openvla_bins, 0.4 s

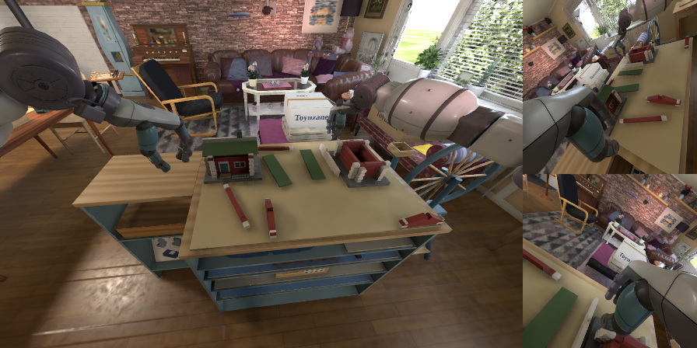R 334 -192 830, -1 73 68, -8 -68 73, 31, tips 21 32 153, 30 83 155, 5 84 155. L -224 -36 461, 0 74 67, -57 55 -61, 31, tips 21 -32 153, 30 -83 155, 6 -83 155. Base. Head -6 42. Camera 1415, 0 -74 -67

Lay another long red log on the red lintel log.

51 123 142 128 131 132 66 128 128 128 128 128 128 128 128 128 128 128 128 128 128 128 66 128 128 128 128 128 128 128 128 128 128 128 128 128 128
